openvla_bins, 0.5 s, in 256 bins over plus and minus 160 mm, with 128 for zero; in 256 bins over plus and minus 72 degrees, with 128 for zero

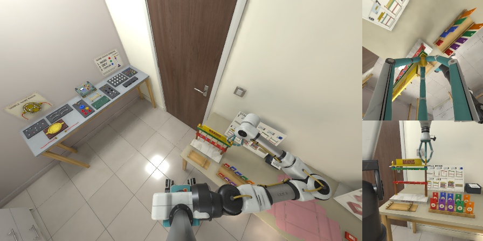R 388 166 920, -1 54 84, -46 74 -49, 15, tips 0 -12 199, 12 8 199, -14 9 199. Base. Camera 1196, -1 -53 -85

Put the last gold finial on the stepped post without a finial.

127 134 136 128 128 128 1 128 128 128 129 127 128 129 129 128 128 128 128
